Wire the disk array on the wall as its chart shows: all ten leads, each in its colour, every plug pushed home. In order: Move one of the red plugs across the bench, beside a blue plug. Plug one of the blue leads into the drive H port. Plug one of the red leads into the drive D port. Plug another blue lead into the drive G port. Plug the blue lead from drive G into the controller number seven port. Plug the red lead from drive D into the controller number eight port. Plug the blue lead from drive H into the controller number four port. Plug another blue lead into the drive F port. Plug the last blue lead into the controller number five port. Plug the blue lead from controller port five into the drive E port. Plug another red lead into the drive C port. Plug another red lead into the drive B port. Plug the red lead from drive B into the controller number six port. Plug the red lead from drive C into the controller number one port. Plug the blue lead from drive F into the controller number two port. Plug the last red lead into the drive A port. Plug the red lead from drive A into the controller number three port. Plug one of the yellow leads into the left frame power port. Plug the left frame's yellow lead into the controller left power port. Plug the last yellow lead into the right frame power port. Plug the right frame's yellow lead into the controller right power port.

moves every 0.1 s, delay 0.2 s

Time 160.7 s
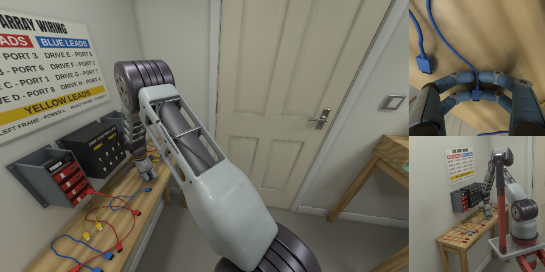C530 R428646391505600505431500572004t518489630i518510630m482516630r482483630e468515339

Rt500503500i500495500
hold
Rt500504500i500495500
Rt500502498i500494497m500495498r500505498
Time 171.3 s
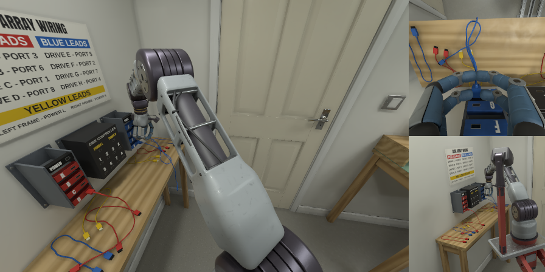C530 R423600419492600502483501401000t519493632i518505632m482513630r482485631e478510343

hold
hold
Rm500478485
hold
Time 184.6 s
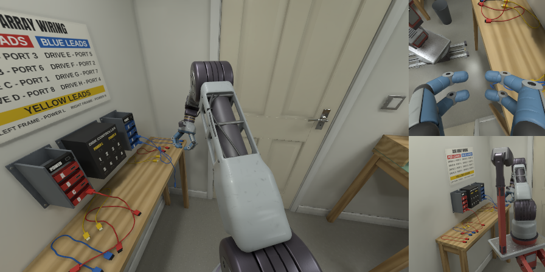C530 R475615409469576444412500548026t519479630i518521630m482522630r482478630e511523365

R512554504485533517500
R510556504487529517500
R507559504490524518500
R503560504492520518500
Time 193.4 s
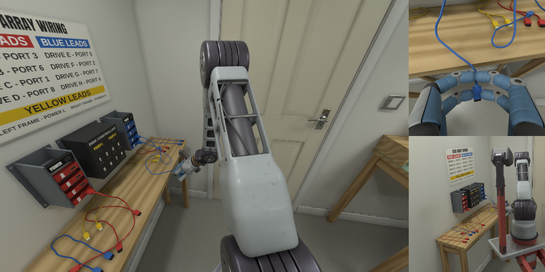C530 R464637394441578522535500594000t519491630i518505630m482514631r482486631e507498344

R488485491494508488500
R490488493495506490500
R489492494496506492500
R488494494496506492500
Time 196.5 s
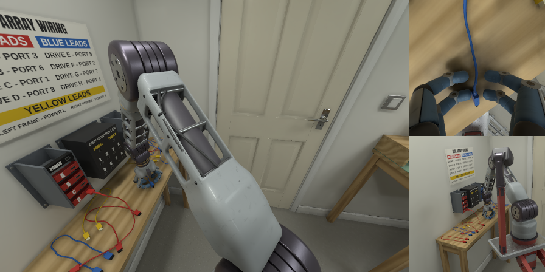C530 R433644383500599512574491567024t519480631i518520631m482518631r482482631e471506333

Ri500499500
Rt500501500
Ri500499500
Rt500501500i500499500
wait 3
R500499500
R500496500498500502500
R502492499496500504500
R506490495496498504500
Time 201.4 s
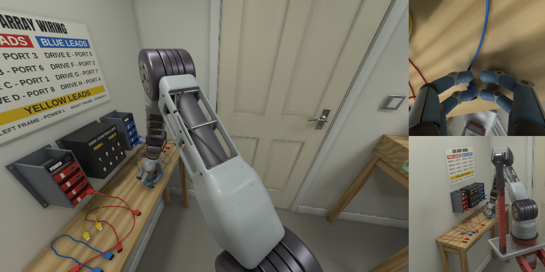C530 R432642381477595481559529575010t519487630i518513630m482513630r482487630e480509343

R497502497502503498500
R497502497503503497500
R498503497505503496500
R498503497506503496500
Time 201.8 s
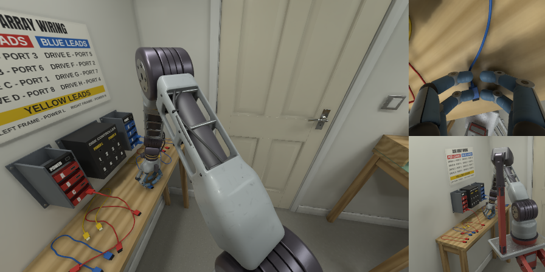C530 R431643380479596485562526574010t519487630i518513630m482513630r482487630e478509341

R498503498506502496500
R498502498504501497500
R499502499502500498500
R500501500501500499500r500498502
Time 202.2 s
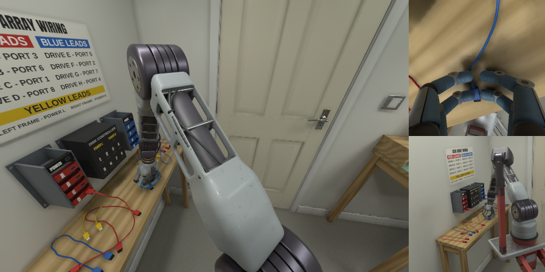C530 R431644379483598492566517574010t519487630i518513630m482513630r482489629e476507338

Rr500497503
hold
Rr500497503
hold
Rr500496503
Rr500496504
hold
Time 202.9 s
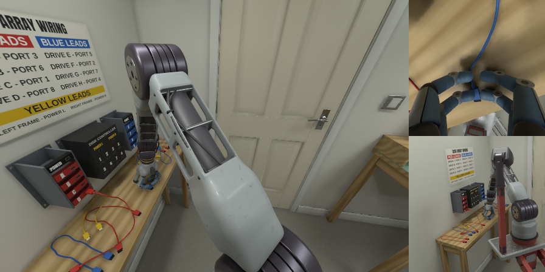C530 R431644380484599493566516574010t519487630i518513630m482513630r482488630e476507338

R500502499
R499503499r500495504
R499503498500498500500
R498503496500496500500r500494505
R498503495500496500500
R498503494500496500500
R498503494500495500500r500493505
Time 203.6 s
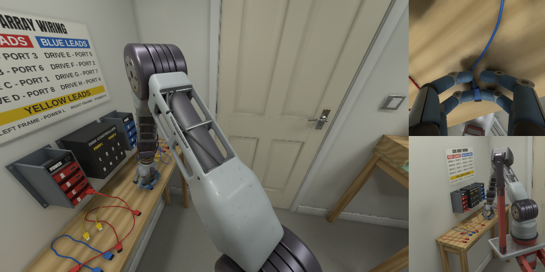C530 R430644379485599492563516576010t519487630i518513630m482514631r482489629e475507338

R498503494500495500500r500493506
R498503495500495500500m500498500
R498503494500495501500
R497503494500495501500m500497499r500494505
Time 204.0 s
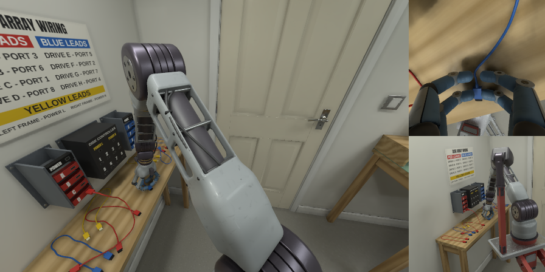C530 R429644377486599491558516580010t519487630i518513630m482515631r482487630e475507337

R498503494500496500500m500496499
R498500497500497500500r500501498
R499500498500497500500m500499500r500504497
Rr500505496
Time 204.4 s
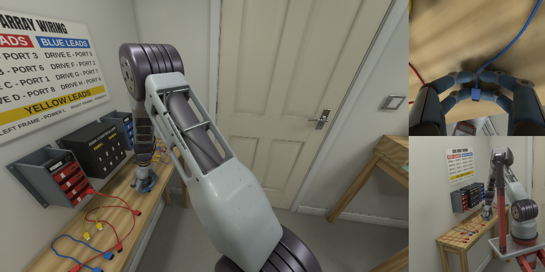C530 R429644375486599490553516584010t519487630i518513630m482512631r482481635e474507336

R500500499r500505497
Rr500505497
Rr500505497
Rr500505497
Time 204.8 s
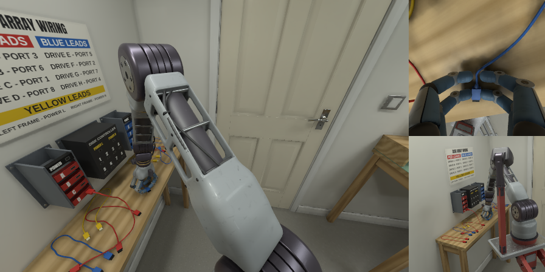C530 R429644374486599490551516584010t519487630i518513630m482514631r482484632e474507336

Rm500498499r500505497
Rr500505498
Rr500506498
R500501500501500499500t500499501i500502501m500499499r500504498
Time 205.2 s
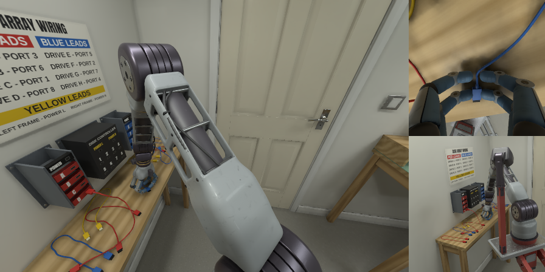C530 R429644374486599490551516584010t519487630i518513630m482514631r482485631e474507336

R499502500502500496500t500499500i500502500
R498504500503500492500
R498504500503499490500m500498499r500504498
R499503500504499489500
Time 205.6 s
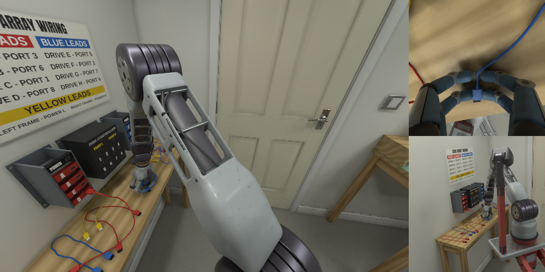C530 R428645374492599492552511585013t519486631i518514630m482515631r482486631e472508335

R500502500503500491500
R500502500503500494500
Ri500500501m500497499
hold
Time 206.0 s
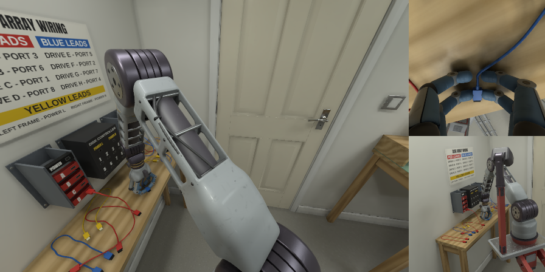C530 R429646374504600496552501585013t519486630i518514630m482515631r482486630e467510333

Rt499499501
hold
Rr500503498
Rm500496499
Rt500499502i500501502r500503499
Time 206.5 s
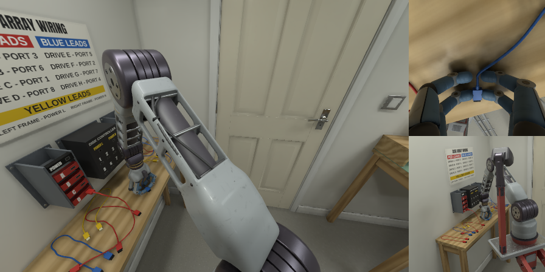C530 R429646374505600497552500585012t518486630i518514630m482515631r482486630e467510333

hold
Rt500501501i500499501m500498499r500501500
R500502499499500499500t500504500i500495500m500499499r500500501
hold
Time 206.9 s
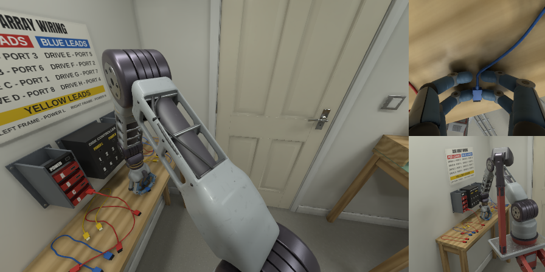C530 R429646374505600497552500585012t518486630i518514631m482515631r482485631e467510333

Rt500504500i500495500r500500499
Ri500496501
Rt500503501i500496501r500501499
Ri500495501r500501500
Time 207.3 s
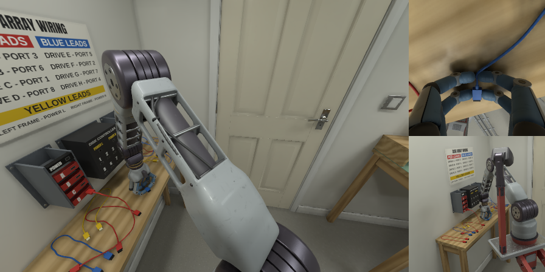C530 R429646374506600497552500585002t518491630i518509630m482515631r482484631e467510333

R500502500t500503500i500495500
Rt500504500i500494500
Rt500505496i500491494m500491495r500509495
Rt500513490i500479484m500478487r500522486
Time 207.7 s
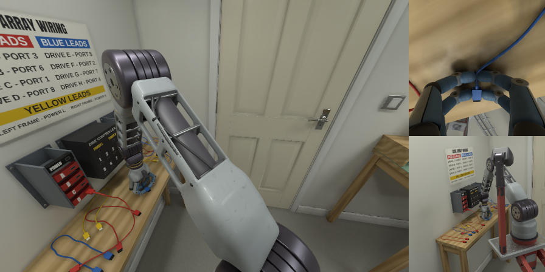C530 R428645374505600497552500585000t518491631i518507631m482515631r482484631e467510333

Rt501521483i500470472m500469476r500531475
Rt501521483i500471473m500469475r500532474
Rr500533473
R501500500
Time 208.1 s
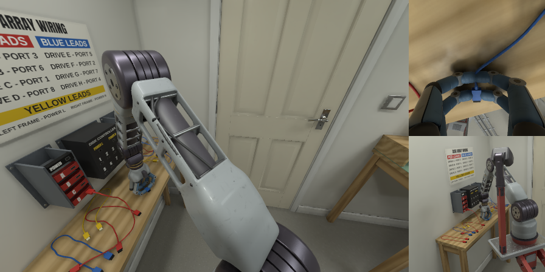C530 R429646374506600497552500585000t519494629i518504628m482513629r482485630e467510333

R504498499
R507495499
R511492499
R514491498t498519484
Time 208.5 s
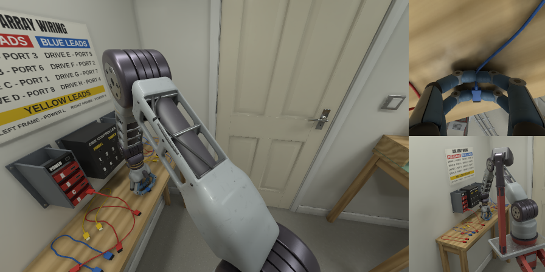C530 R430645374506600497552500585000t520494629i518504629m482513629r482485630e468509333

R513491497
R510494498
R505497499
hold
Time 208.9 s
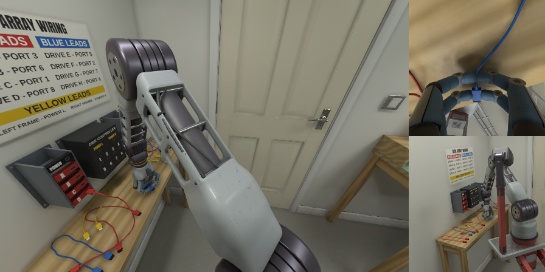C530 R435642373505600497552500585000t517494629i518504628m482513629r482485630e472505332

hold
hold
R500497499500495500500
R501494499500489500500
R502487498500480500500
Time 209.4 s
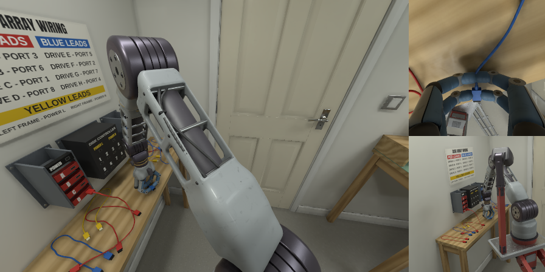C530 R436641373506600497550500587000t517494629i518503628m482513629r482485630e472505331

R503483497500471500500
R505477495500462500500
R508475494500457500500
R511474493500455500500
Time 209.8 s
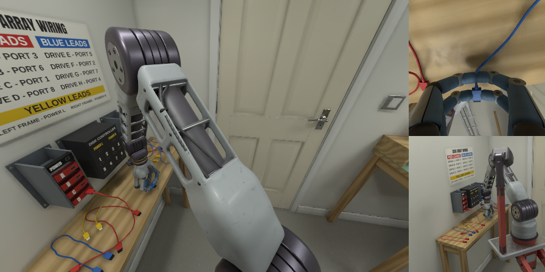C530 R436636372506600499521500598000t517494629i518503628m482513629r482485630e475500328

R513474493500454500500
R513474494500454500500
R511473495500455500500
R509473497500455499500
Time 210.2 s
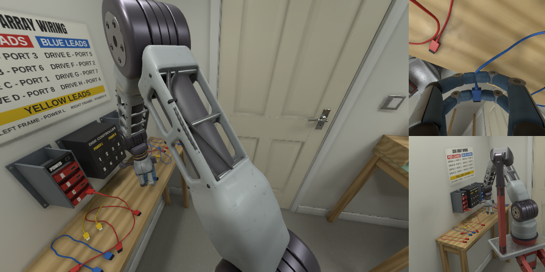C530 R441625369505600503458500591000t517494629i518503628m482513629r482485630e482491320

R507473498500454499500
R503476500500454500500
R498478502500454500500
R492481504500454500500
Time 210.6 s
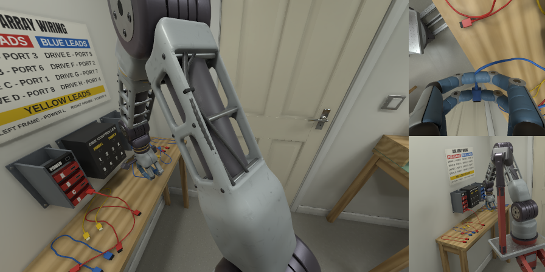C530 R444614368503600506411500546000t517494629i518503628m482513629r482485630e489484314

R488484505500454500500
R484489507500455499500
R482492508500455499500
R481497509500454500500
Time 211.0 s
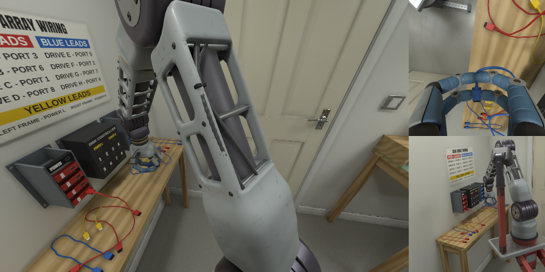C530 R441606370498600506402499483000t517494629i518503628m482513629r482485630e490483312

R480501510500454500500m500468474
R478505511500454500500
R477507510500456500500
R475507510500462500500
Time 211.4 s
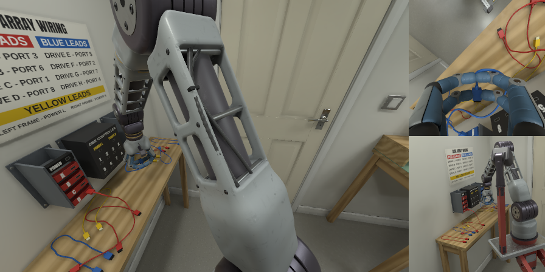C530 R433606374495600504432500426000t517493629i518504629m482514630r482486630e486487316

R473507510500469500500
R473507508500480500500
R476505506500489500500
R482503503
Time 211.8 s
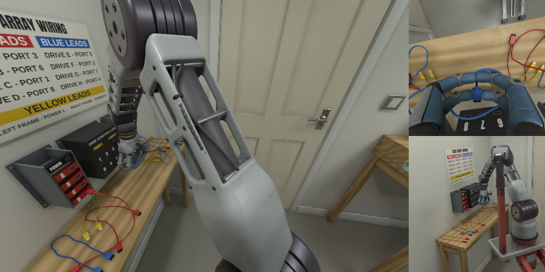C530 R422609378494600501477500403000t517493629i518504629m482514630r482486630e479493321

R489502502
R495501501500500501500
hold
hold
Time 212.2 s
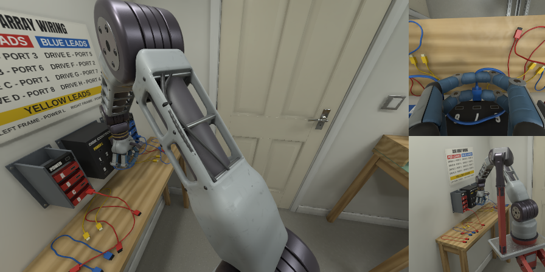C530 R415610379494600501483500402000t517493629i518504629m482514630r482486630e476496323

hold
hold
R499500500
R496499500
R494499501t502520484
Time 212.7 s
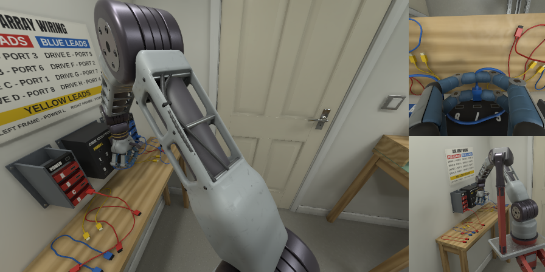C530 R415610379494600501483500402000t517493629i518504629m482514630r482486630e476496323

R494500501
R495500501t501520484
R496500501
R496500501
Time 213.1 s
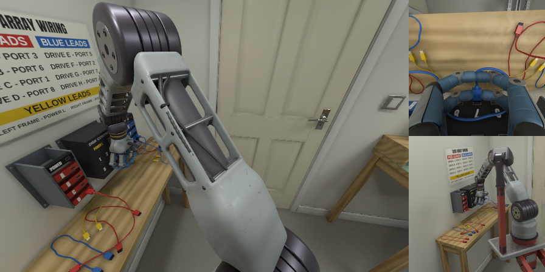C530 R413609380494600501483499402000t519494629i518504629m482514630r482486630e474497323

R496500501
R495500501
R495500501
R494499501
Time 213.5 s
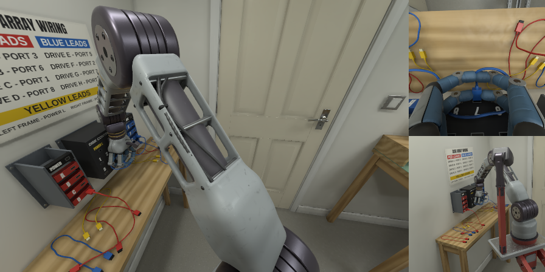C530 R412610380494600500483499402000t519494629i518504629m482514630r482486630e473498324

R493499501
R493499501
R492499501
R492499501
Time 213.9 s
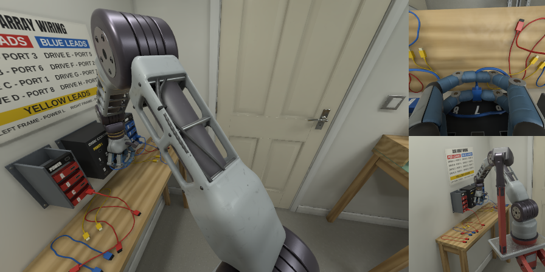C530 R411610380494600500483499402000t519494629i518504629m482514630r482486630e473498324

hold
R496499501
R497499500
R498499500
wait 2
R500500500
hold
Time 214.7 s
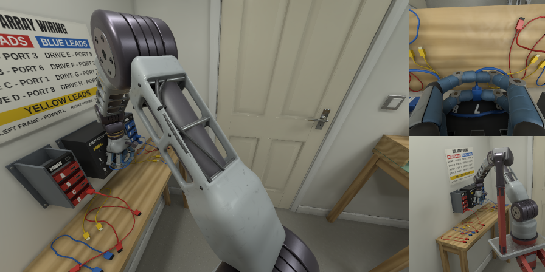C530 R410610380494600501483499402000t519494629i518504629m482514630r482486630e473498324

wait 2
Rr500532473
Rt499513489i500480483m500475482r500526481
Rt499500497i500498496m500490494r500511494
Rt500490501i500512501m500503500r500498500
Rt500489502i500515502m500505501r500496500
Rt500489502i500515503m500505501r500496500
Rt500495501i500507502m500504501r500496500
Rt500499500
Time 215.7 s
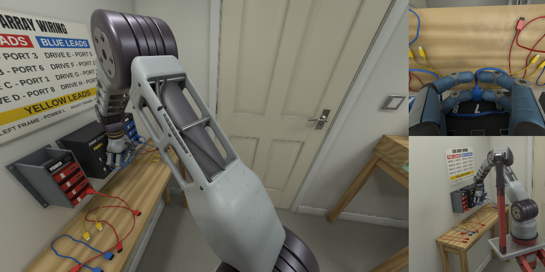C530 R410610380494600501483500402015t519484630i518515630m482516630r482483630e473498324

Rt500501500
R499499500
R499497500t500501500
R500495499
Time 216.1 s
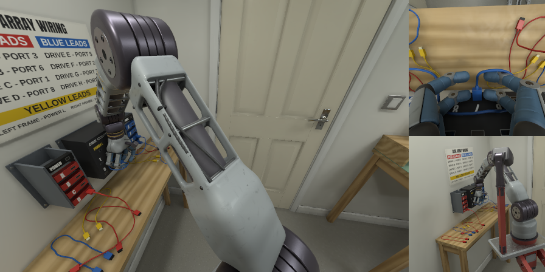C530 R410610380494600501483499402021t519481630i518519631m482519631r482481630e473498324

R502492499r500500501
R504490499i500499500
R504489500
R504491499
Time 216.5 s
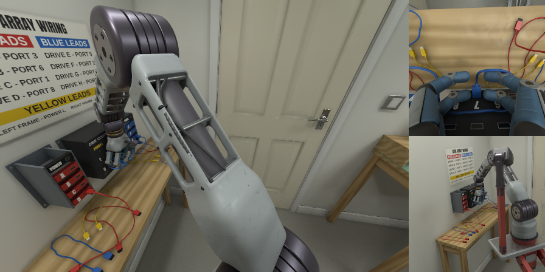C530 R411607380494600501483500402020t519482630i518518631m482519631r482481631e474497323

R504494499m500500501
Rm500499500r500501500
R501498500i500501499
hold
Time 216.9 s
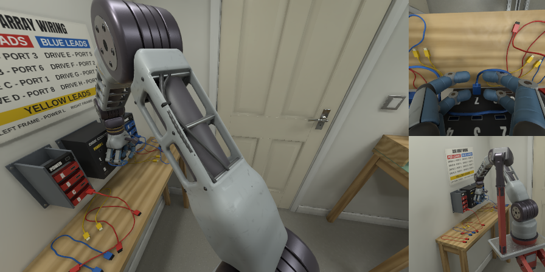C530 R412604380493600501483500402019t519482630i518517631m482518631r482482631e476495322

Ri500502500
Ri500502500r500499500
Ri500502500m500501500
R501500500i500502500
R504498499
R507495498
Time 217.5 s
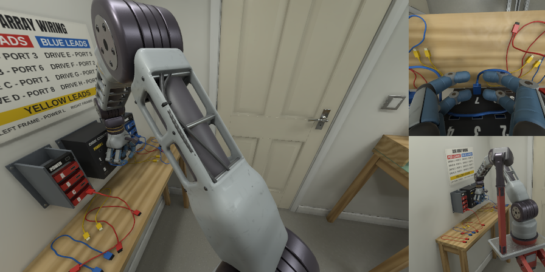C530 R412604380494600501483500402020t519482630i518518630m482518631r482482631e476495322

R514489497501500501500
R521485495501500502500
R527479493501499505500
R528478493501499507500
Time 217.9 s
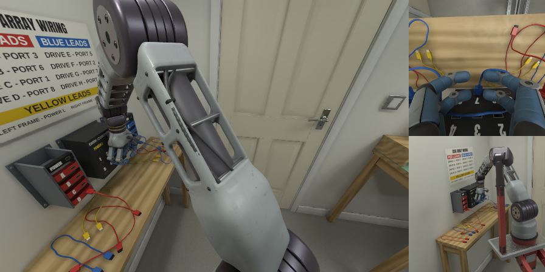C530 R417600379492600502483500402021t519482630i518519631m482518631r482482631e480491319

R530479492501500509500i500499500
R529482491502500510500m500499500
R528485491502500510500
R525489492501500508500
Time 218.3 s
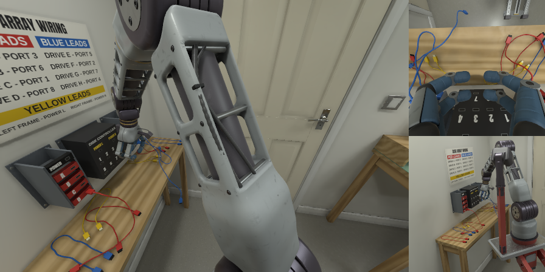C530 R429592375480598504483500401020t519482630i518518630m482518631r482482631e494481311

R519494494501500506500
R512497496501500504500
hold
R502500500
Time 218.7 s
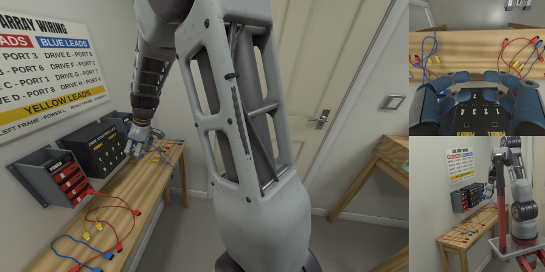C530 R436588373470595506483501401020t519482630i518518630m482518631r482482631e502477305

hold
hold
hold
hold
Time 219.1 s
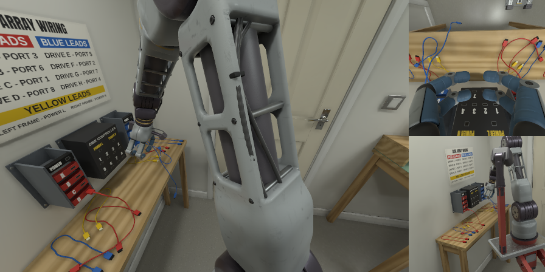C530 R437588373470595506483501401020t519482630i518518630m482518631r482482631e503477305

hold
hold
hold
hold
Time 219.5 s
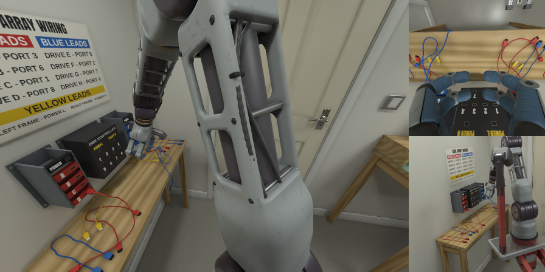C530 R437588373470595506483501401020t519482630i518518630m482518631r482482631e503477305

hold
hold
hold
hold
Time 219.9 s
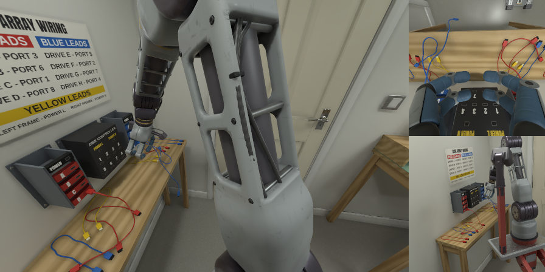C530 R437588373470595506483501401020t519482630i518518630m482518631r482482631e503477305

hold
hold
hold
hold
